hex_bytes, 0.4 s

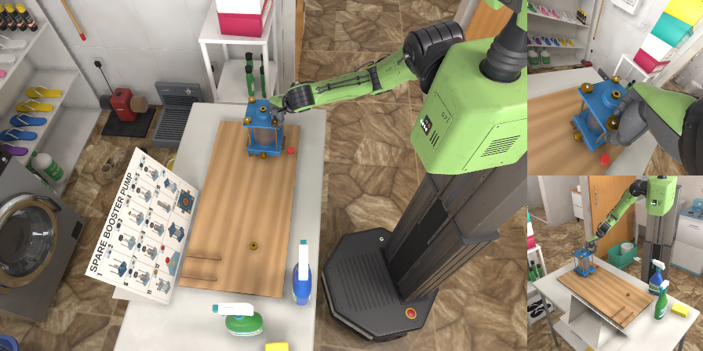R -21 962 840, -14 99 -6, -37 0 93, 21, tips 15 22 125, 15 72 125, 6 43 74, -10 40 66. Base. Camera 1169, -6 84 54, 100 7 0

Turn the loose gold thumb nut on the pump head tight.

80980F8048245EC5A8C92800800800800800800800800800800800800800800800
